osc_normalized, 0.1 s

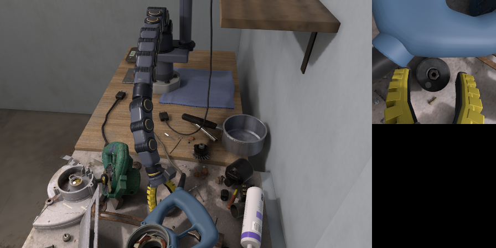R 663 103 19, 47 36 -81, 61 -79 1, 54. Camera 1140 189 710, -77 -5 -64, -8 100 2

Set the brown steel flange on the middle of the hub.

[-0.066, -0.030, 0.045, 0.029, 0.008, -0.045, -0.19]
